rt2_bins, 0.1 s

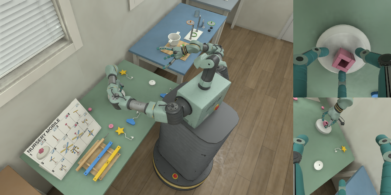R 450 -118 320, 62 65 -45, 78 -57 25, 142, tips 0 -82 147, 71 41 147, -71 41 147. L 620 221 60, 0 0 -100, -35 -93 0, 61, tips 0 39 146, 34 -20 147, -33 -19 147. Base. Camera -297 736 1298, 45 -42 -79, -68 -73 0

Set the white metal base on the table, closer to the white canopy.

0 128 128 128 128 128 128 0 128 128 128 128 128 128 128 128 128 128 128 128 128 128 128 154 128 125 128 125 129 128 131 130 128 128 128 128
